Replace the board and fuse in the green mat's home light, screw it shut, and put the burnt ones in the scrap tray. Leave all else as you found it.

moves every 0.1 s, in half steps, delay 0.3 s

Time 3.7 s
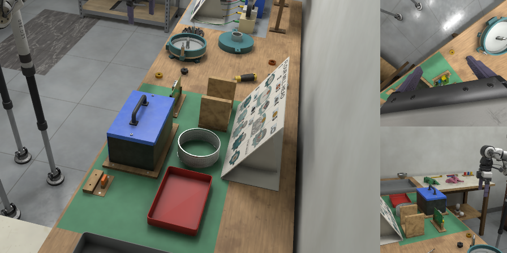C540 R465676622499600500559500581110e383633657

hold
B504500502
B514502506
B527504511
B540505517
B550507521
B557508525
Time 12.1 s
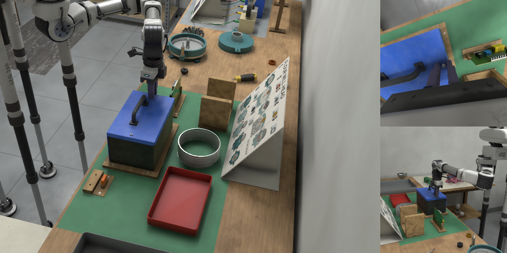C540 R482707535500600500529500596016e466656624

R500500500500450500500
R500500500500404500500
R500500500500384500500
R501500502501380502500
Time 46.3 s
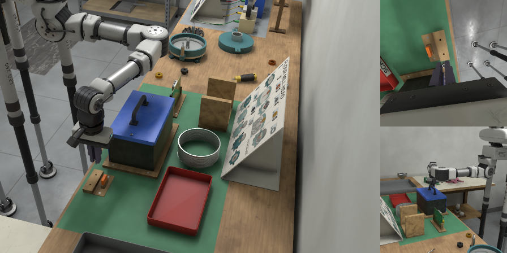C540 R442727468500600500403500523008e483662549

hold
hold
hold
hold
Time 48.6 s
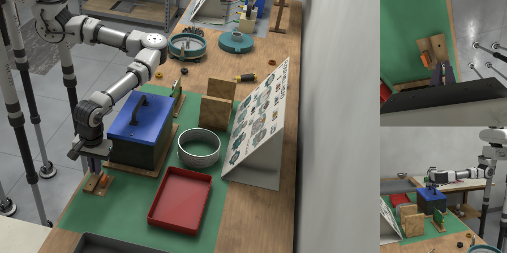C540 R442736467500600500403500523008e482668547

hold
hold
R500500500500500500510
R500500500500500500509
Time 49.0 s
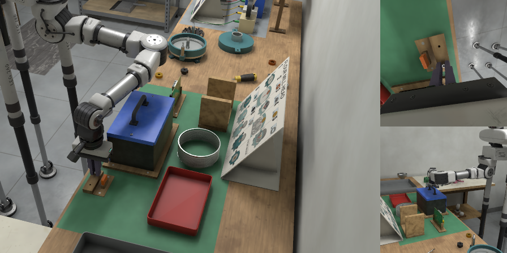C540 R441738467500600500403500523008e482669547

hold
hold
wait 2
R500496500
R500474500
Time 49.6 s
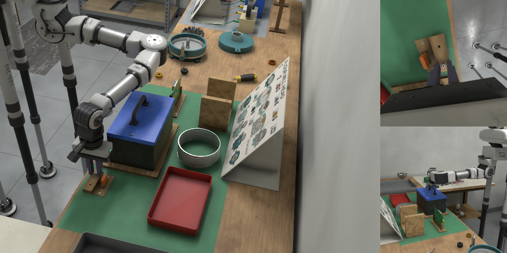C540 R441738467500600500403500523017e482669547

R500448500
R500418500
R500398500
R498392501
R501396502
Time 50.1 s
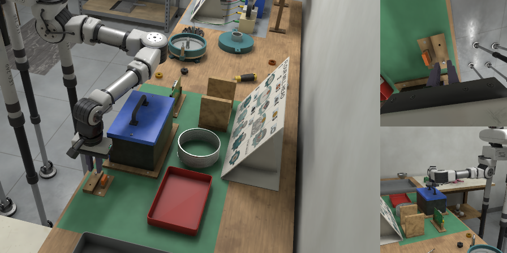C540 R442732467500600500403500523017e482666547

R508418506500504500500e500466508
R518442512500512500500
R527466515500538500500
R534482517502568499500
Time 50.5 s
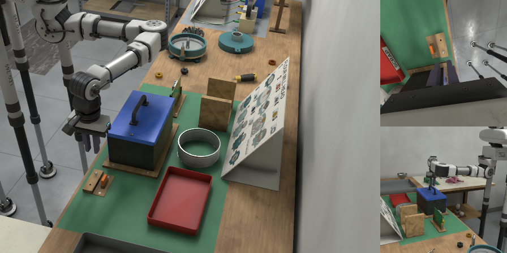C540 R442710467500600500403500523017e482654548

R541494521502588499500
R545500525500598500500
R547504526499602498500
R547506526499604498500
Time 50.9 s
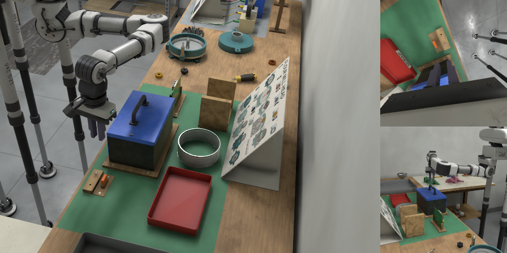C540 R447701470500600500413500549017e483651553

R547508526500604500500
R546506524502602499500
R546506524501598498500e502520529
R541506521499590498500e501520527
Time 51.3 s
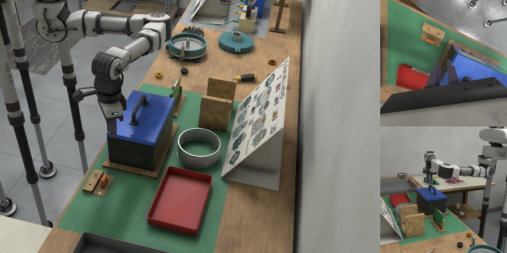C540 R457702475500600500469500595017e485654561

R532504518500572500500
R522502512500550500500
R510502505500526500500
hold
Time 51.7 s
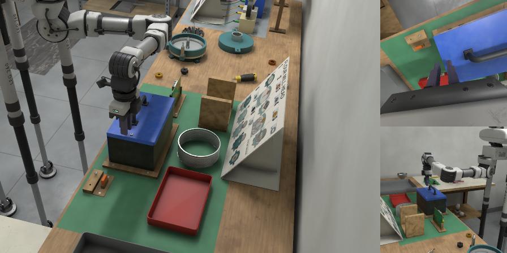C540 R467703480500600500540500592017e485659568

hold
hold
hold
hold
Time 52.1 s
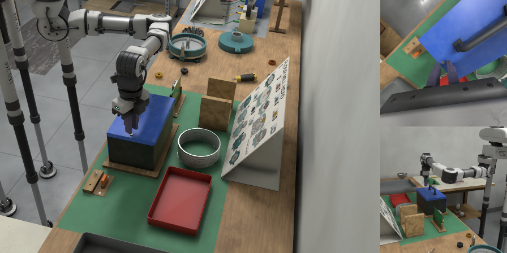C540 R470703482500600500560501580017e485659570

hold
R499514498
R498526499502500499500
R498524499
R499516498
R500508500
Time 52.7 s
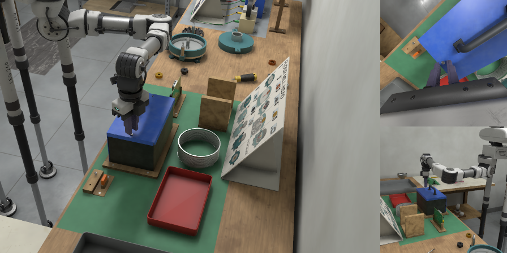C540 R469705482500600500560500580017e485659570

hold
R500502500
hold
hold
R500500500
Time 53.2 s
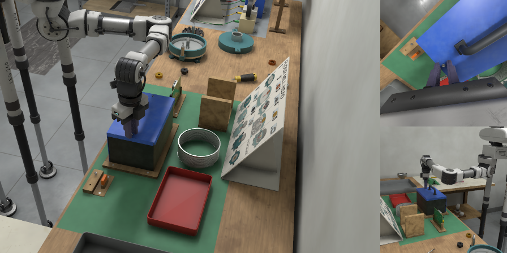C540 R469708481500600501560500580017e485661570

R500500500500500500483
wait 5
R500498500500492500500
R500498500500450500500
R500498500498406501500
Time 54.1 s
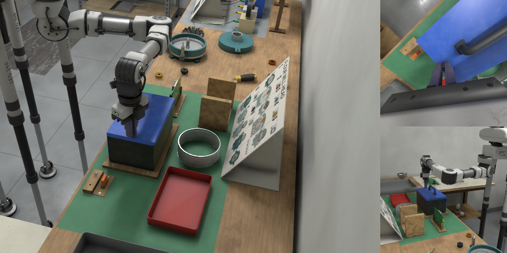C540 R469708481500600501560500580008e485661570

R500498500498384501500e500500500
R500498500500380500500
R501498502500380500500
R501498502500380500500
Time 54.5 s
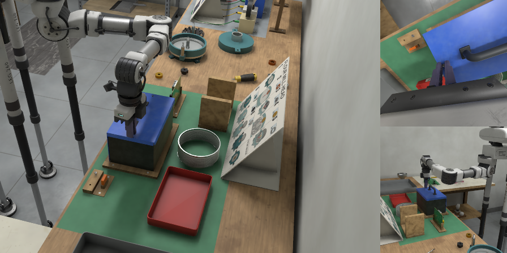C540 R469708481500600500528500596008e485660570

R501498502500380500500
R501498502500380500500
R501498502500378500500e502510499
R501498502500378500500
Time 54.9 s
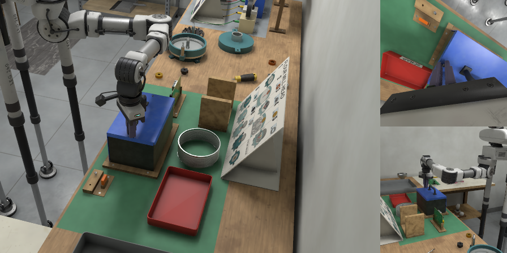C540 R469708481500600500443500582008e485659570

R501498502500380500500
R499498502500380500500
R499498502498380501500e501504502
R499498502498380501500
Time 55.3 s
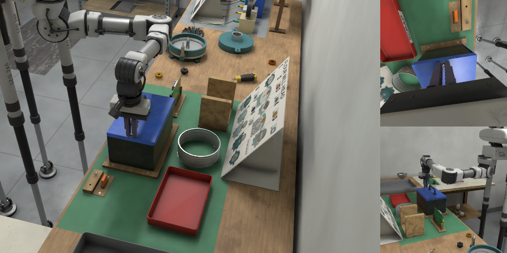C540 R469708481500600500400500506008e485660570

R499498502501380502500
R499498502501380502500e502498499
R499498502501378502500
R498498501500378500500
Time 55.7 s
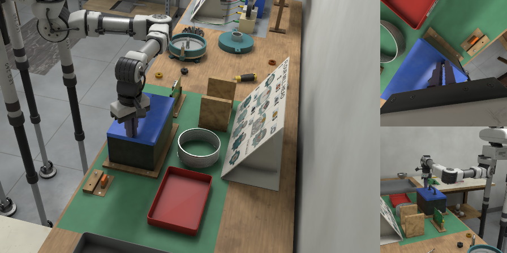C540 R469708481501600499433500426008e485660570

R498498501500380500500e501498498
R498498501500388500500
R498498501501430502500
R498500501501474502500
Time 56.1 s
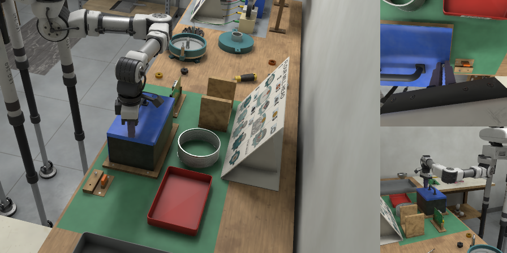C540 R469708481500600500516500401008e485659570

hold
hold
R498500501500502500510
R498500501500502500509
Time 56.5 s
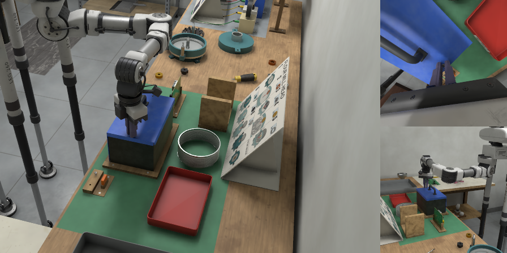C540 R469708481500600500565500424008e485658570

hold
hold
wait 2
R502500499500508500500
R502498499500548500500
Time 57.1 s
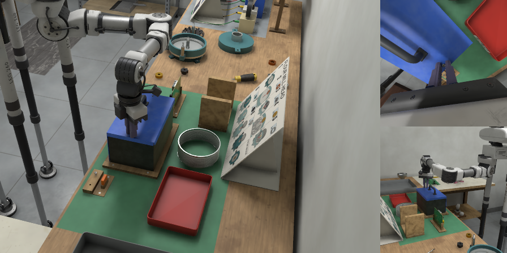C540 R469708481501600500565500424017e485658570

R500498500500592500500
R500500500500612500500
R500500500500616500500e502506499
R500500500500616500500
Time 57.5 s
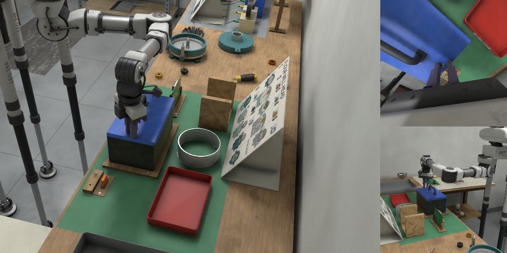C540 R469707481500600500552500415017e485658570

R500500500500616500500
R500500500499616498500
R500500500499616498500e499504498
R500500500502616499500
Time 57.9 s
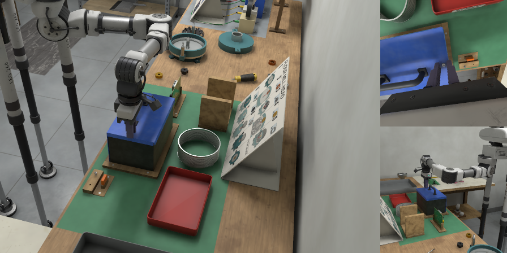C540 R469707481500600500471500404017e485659570

R500500500502618499500
R500500500500618500500
R501500502500616500500
R501500502500616500500
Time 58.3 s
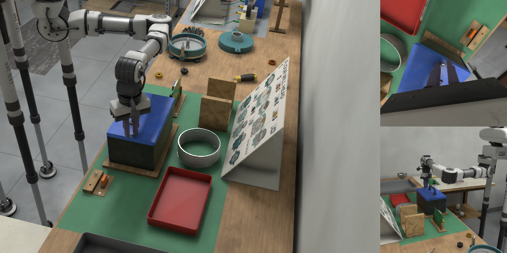C540 R469708481500600500408500460017e485659570

R500500500500616500500e499508498
R499500498500616500500
R500500500502616499500
R500500500502616499500
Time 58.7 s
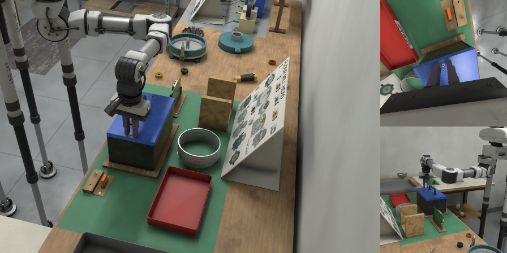C540 R469707481500600500410500544017e485659570

R500500500500616500500
R500500500500616500500e499506498
R500500500500618500500
R500500500500618500500
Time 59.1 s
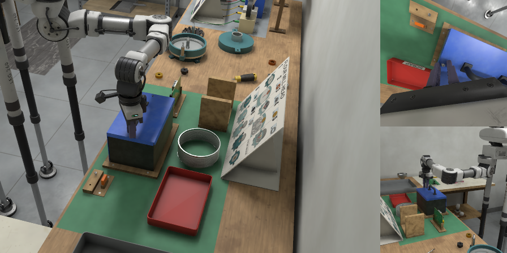C540 R469707481500600501476499597017e485660570

R500502500499616498500
R500500500499616498500
R500500500502608499500e500508500
R500500500502568499500
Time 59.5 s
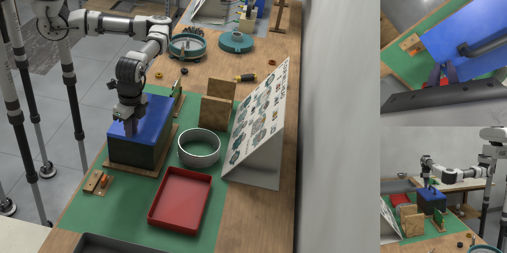C540 R469708481500600500559500581017e485661570

R499502498500526500500
hold
hold
R500498500500498500483
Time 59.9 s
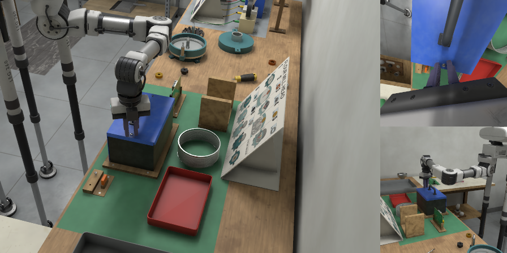C540 R469707481500600500597500523017e485661570

hold
hold
hold
hold
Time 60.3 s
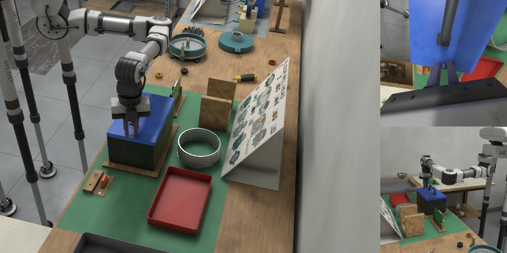C540 R469708481500600500598500521017e485661570

hold
R500500500500492500500
R500500500500450500500
R500500500500406500500
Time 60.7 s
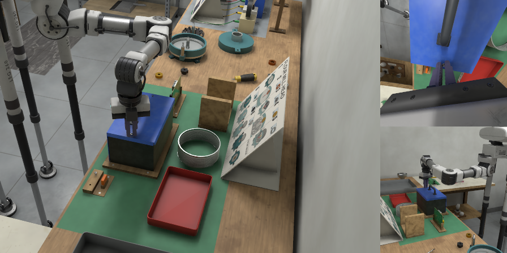C540 R469708481500600500598500521008e485661570

R500500500498386501500
R500500500498380501500e500506500
R500500500500380500500
R500500500501380502500
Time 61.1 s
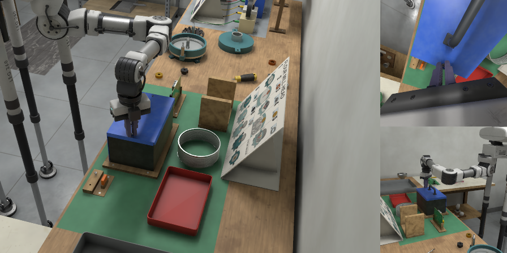C540 R469707481501600500584499554008e485661570

R500500500498380501500e499508504
R500500500498380501500
R500500500500380500500
R500500500501380502500e501484504
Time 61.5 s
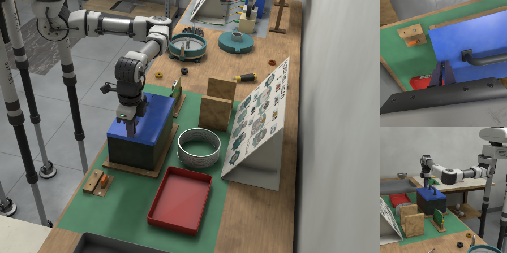C540 R469707481500600501511499599008e485661569

R500500500498380501500e502464506
R500502500498378501500
R501502502500378500500
R501502502501380502500
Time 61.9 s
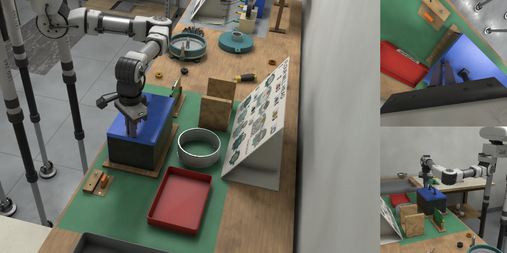C540 R469707481500600500430500571008e485661570

R500500500500380500500e501498502
R500500500500380500500
R498502501500380500500
R498502501500380500500e501502502
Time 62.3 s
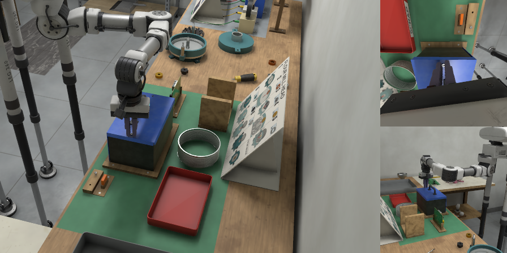C540 R469707481500600500401500489008e485656570

R500502500501380502500
R500502500499380502500
R500502500498380501500
R500502500500380500500e500498500
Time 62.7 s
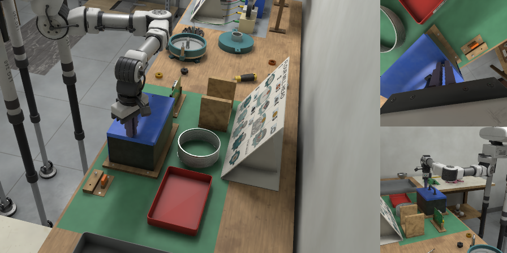C540 R469707481501600500446500416008e485656570

R498502501500380500500
R498502501500388500500
R500502500501428502500
hold
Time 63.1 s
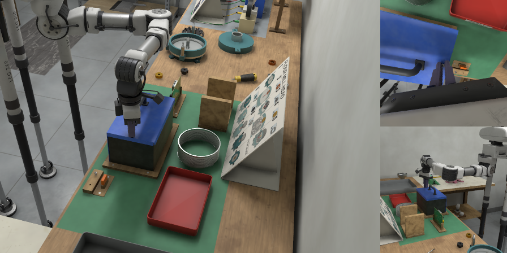C540 R469707481500600500532500405008e485655570

hold
R500502500500500500500
hold
hold
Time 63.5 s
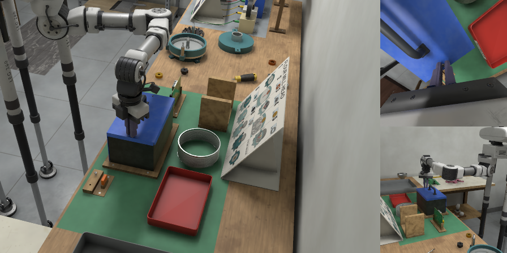C540 R469707481500600500576500436008e485654570

R500502500500502500510
hold
hold
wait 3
R500498500500508500500
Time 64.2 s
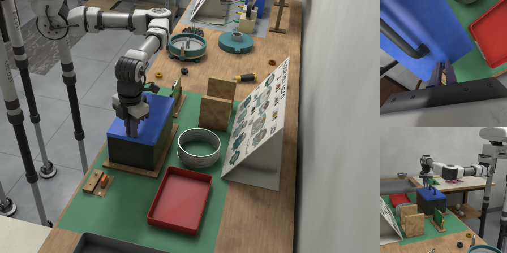C540 R469707481500600500576500436017e485654570

R500498500500550500500
R500498500500594500500e501508502
R500500500500616500500
R500500500499620498500
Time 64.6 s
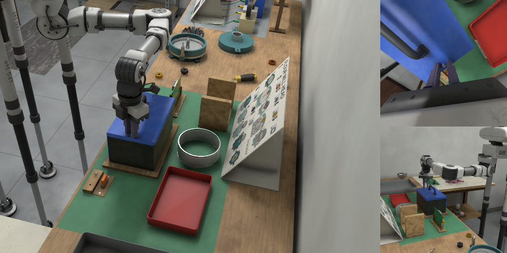C540 R469707481500600500572500430018e485654570

R500500500499620498500
R500500500500620500500
R500500500502620499500e501510498
R500500500502620499500
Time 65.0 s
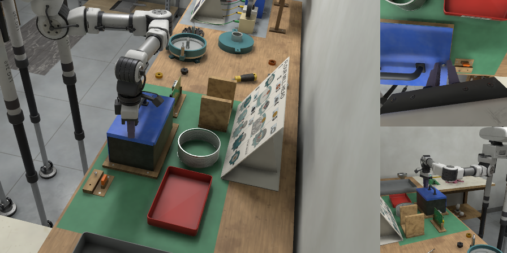C540 R469707481500600500495500400018e485655570

R500500500500620500500
R500500500500620500500
R500500500500620500500
R500500500500620500500
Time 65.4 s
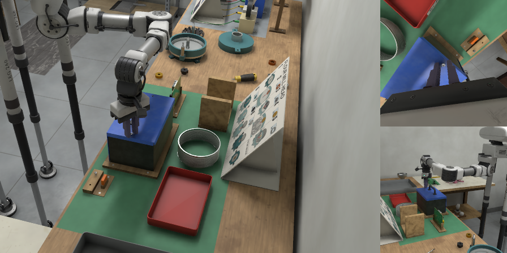C540 R469707481500600501419500441018e485657570

R500500500500620500500e500508500
R500500500500620500500
R500500500500620500500
R500500500499620498500
